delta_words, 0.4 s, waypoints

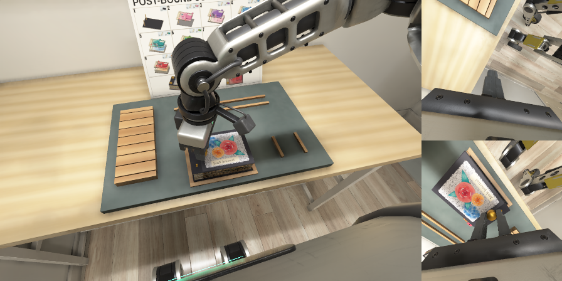R -19 363 234, 0 100 0, -25 0 -97, 21. L -324 247 87, 0 100 0, 46 0 -89, 0. Base. Head -15 54. Camera 1246, 0 81 58, 100 0 0

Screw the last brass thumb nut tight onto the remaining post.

R left 15 down 10 near 19 ccw 11 close 21 L right 0 B500500500 E501500
